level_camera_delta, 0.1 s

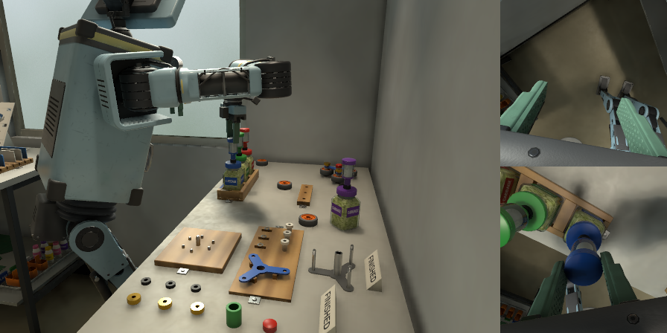R -61 277 1283, -1 100 0, 48 1 -87, 38. L -333 239 1671, 1 100 0, 57 -1 -82, 80. Base. Camera 494, 0 28 96, 100 0 0

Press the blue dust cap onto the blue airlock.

R500497499500500500490 L500500500 B500500500
